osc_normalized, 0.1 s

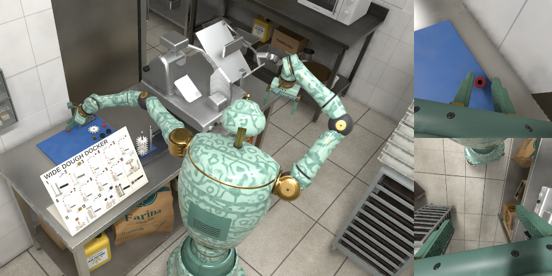R 337 -85 459, 0 0 -100, 0 100 0, 110. L 132 894 46, -32 59 -74, 88 47 -1, 31. Base. Camera -979 -215 1498, 67 22 -71, 40 -91 11

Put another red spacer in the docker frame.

[0.000, 0.000, 0.000, 0.000, 0.000, 0.000, -1.00, -0.003, 0.010, -0.027, 0.000, 0.000, 0.000, 0.43, 0.000, 0.000, 0.000]
